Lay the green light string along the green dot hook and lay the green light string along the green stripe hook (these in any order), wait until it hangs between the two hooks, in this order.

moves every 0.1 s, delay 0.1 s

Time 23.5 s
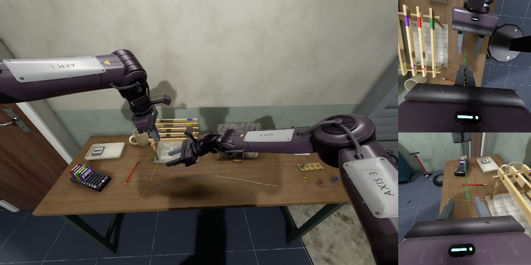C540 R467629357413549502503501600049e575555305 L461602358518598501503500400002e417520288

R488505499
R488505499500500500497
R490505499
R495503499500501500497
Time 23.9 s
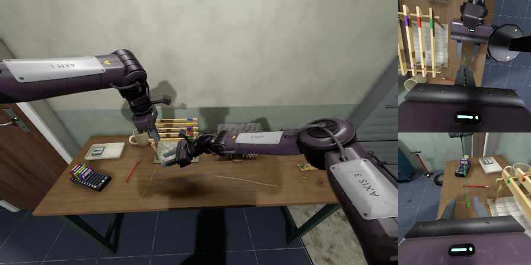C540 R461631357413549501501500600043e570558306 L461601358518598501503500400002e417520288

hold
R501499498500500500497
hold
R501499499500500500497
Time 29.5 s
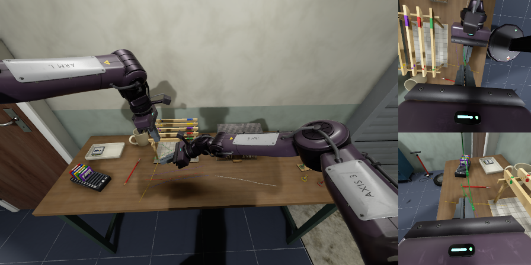C540 R460632357413549501501500600002e569559306 L461601358518598501503500400002e417520288

hold
hold
hold
hold
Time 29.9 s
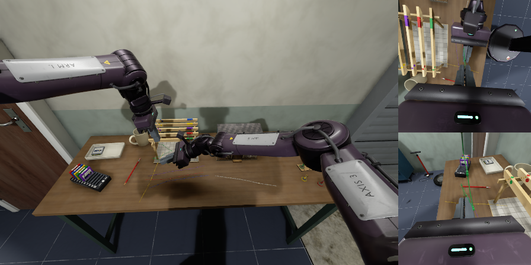C540 R460632357413549501501500600002e569559306 L461601358518598501503500400002e417520288

hold
hold
hold
hold
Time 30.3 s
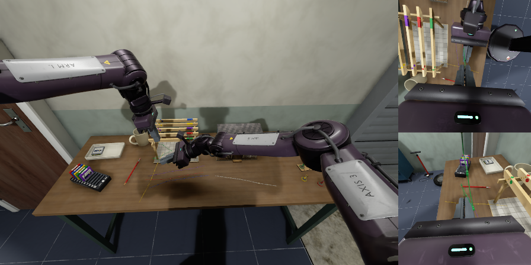C540 R460632357413549501501500600002e569559306 L461601358518598501503500400002e417520288

hold
hold
hold
hold
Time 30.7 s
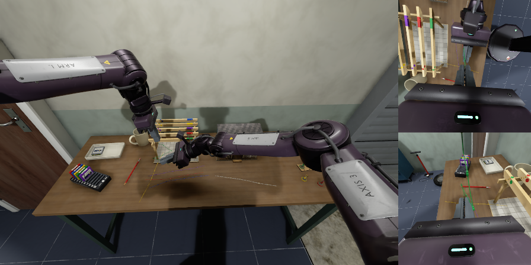C540 R460632357413549501501500600002e569559306 L461601358518598501503500400002e417520288

hold
hold
R507499502501501496500 L497499501501500501500
R515498505502501491500 L494499503503500501500
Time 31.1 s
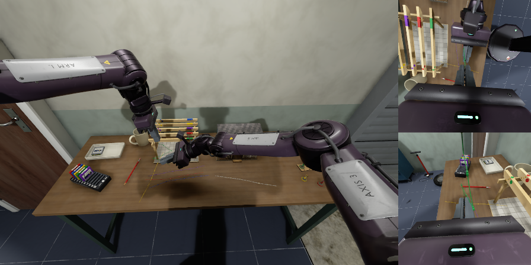C540 R460632357413549501501500600002e569559306 L461601358518598501503500400002e417520288

R521498507504501487500 L492500505504500501500
R524498509505501484500 L490500506505500501500
R526497510505501482500e498480499 L489501507505499501500
R527496510505501482500e498481498 L488502507505499501500
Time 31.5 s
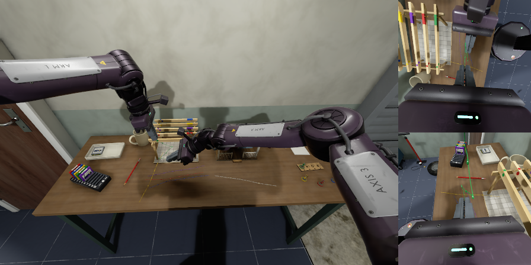C540 R468632360423563506502494600002e569549306 L458602361516598506503505400002e414520288

R526494509505502482500e494481498 L489504507505500501500e492511502
R525491510505502482500e490480498 L490506507505500501500
R524488510505501482500e486480498 L490510507505500501500
R524486510505501482500e485481497 L491512507506500501500
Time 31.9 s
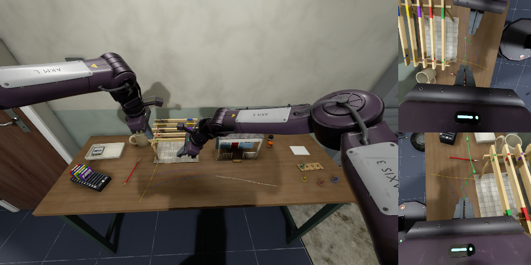C540 R479630365443581513502486599002e568540305 L452604365515598513504513401002e410523287

R524484510505502482500e482482497 L492515506506500501500
R523482510505502482500e480485497 L493515506505500501500
R522481510505501483500e479487497 L493515506505500501500
R520483509504501484500e479489496 L494516506505500501500
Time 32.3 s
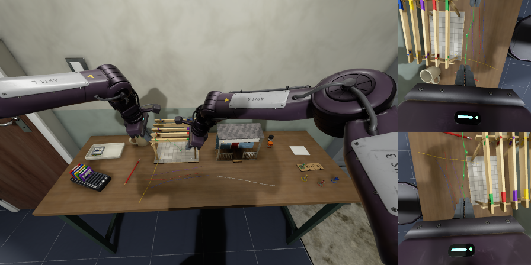C540 R490623370467592520499478598002e563531303 L449610369514597521504521402002e407526287

R516487508503501488500e481494498 L495511506
R510493507502501493500e487500500 L495507505502499500500e501511505
R508498507e492506502 L496503506e501511506
R507501507501500499500e496509503 L496502506e504509506
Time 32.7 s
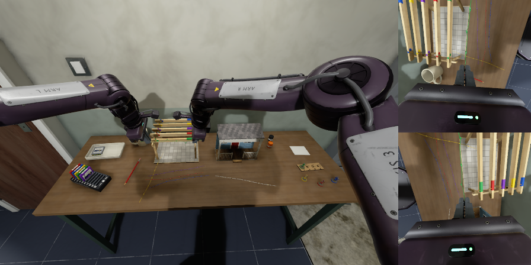C540 R497617374484596525496474597002e557528302 L446616372513596526504526403002e405530287

Re497508503 L498500504e505506506
R502500500
hold
hold
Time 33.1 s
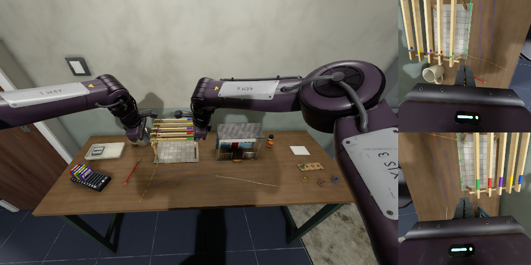C540 R498616379485596525495474596002e558528306 L445615376513596526506526404002e407530289

hold
hold
L502499499
L502499499
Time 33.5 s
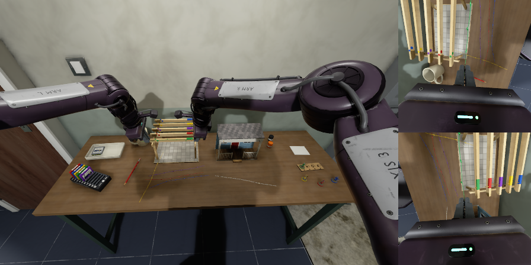C540 R498618376485596526496474596002e556529302 L444616374513596526504526404002e405532288

R502499498
hold
hold
hold
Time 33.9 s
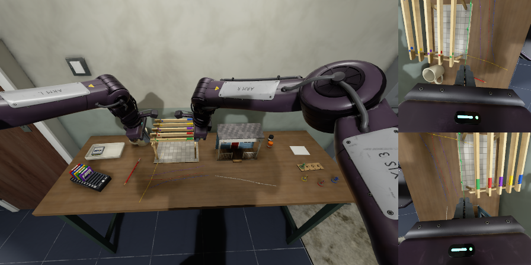C540 R498618376485596526496474596002e557529302 L445616374513596526504526403002e405532288

L501499499
hold
hold
hold
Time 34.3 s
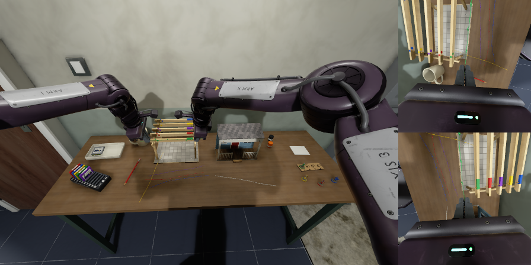C540 R498618376485596525496474596002e556529302 L445616374513596526504526403002e406532288

hold
hold
hold
hold
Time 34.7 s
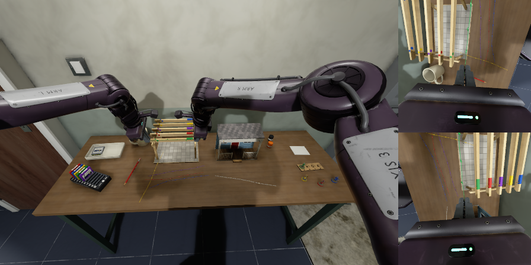C540 R498618376485596525496474596002e556529302 L445616374513596526504526403002e405532288

hold
hold
hold
hold
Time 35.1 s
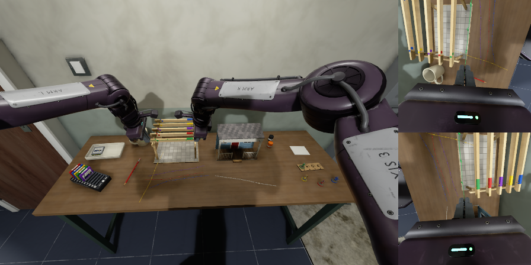C540 R498618376485596525496474596002e556529302 L445616374513596526504526403002e405532288

hold
hold
hold
hold
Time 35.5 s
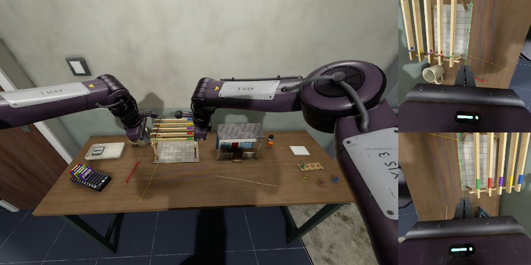C540 R498618376485596525496474596002e556529302 L445616374513596526504526403002e405532288

hold
hold
hold
hold
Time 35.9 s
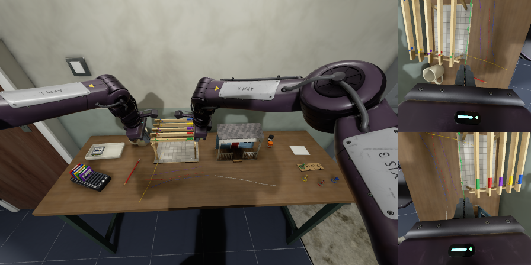C540 R498618376485596525496474596002e556529302 L445616374513596526504526403002e405532288

hold
hold
hold
hold
